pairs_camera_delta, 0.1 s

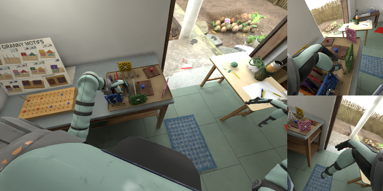R 462 74 458, -40 48 78, 0 -85 52, 81, tips 13 -10 103, 18 89 104, 3 90 105. L -96 -12 610, 42 65 63, -50 75 -44, 6, tips 12 -26 104, 13 -52 105, 5 -37 62. Base. Head 20 54. Camera 617, -3 -52 -85

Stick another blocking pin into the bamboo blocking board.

R: position x=+0 y=+0 z=+0 thumb thumb_x=+0 thumb_y=+0 thumb_z=+0 index index_x=+0 index_y=+0 index_z=+0 | L: position x=+1 y=+4 z=+6 grip=-1 thumb thumb_x=+0 thumb_y=+1 thumb_z=+0 index index_x=+0 index_y=+0 index_z=+0 middle middle_x=+0 middle_y=+0 middle_z=+0
